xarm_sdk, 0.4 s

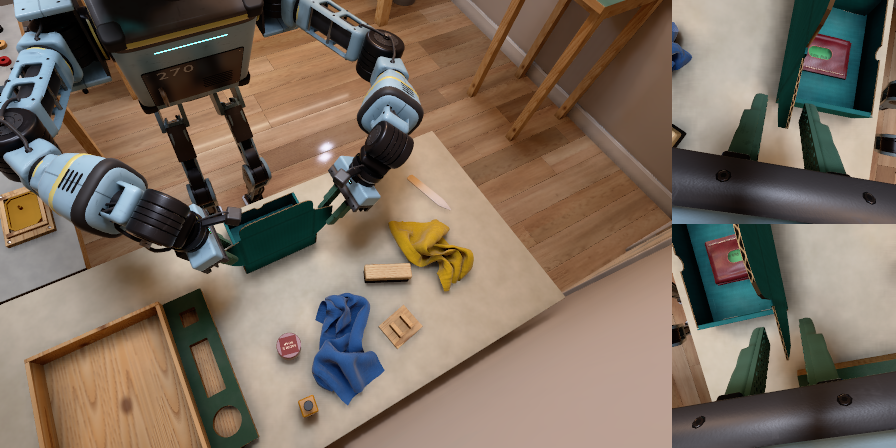R 638 -112 1014, 1 34 -94, 100 1 1, 28. L 638 115 995, 0 -56 -83, -100 0 0, 30. Base. Camera 986 -113 1738, -38 27 -89, 47 88 7
right.set_servo_cartesian([638.5, -112.4, 1013.7, 179.4, -20.0, 90.7])
right.set_gripper_position(214)
left.set_servo_cartesian([637.6, 115.4, 994.9, 179.7, -34.4, -90.0])
left.set_gripper_position(228)
base.move(0.0, 0.0, 0.0)

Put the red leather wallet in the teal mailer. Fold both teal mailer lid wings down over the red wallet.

right.set_servo_cartesian([638.3, -112.6, 1012.2, 179.4, -20.1, 90.7])
right.set_gripper_position(0)
left.set_servo_cartesian([638.0, 115.3, 993.4, 179.8, -34.4, -90.0])
left.set_gripper_position(0)
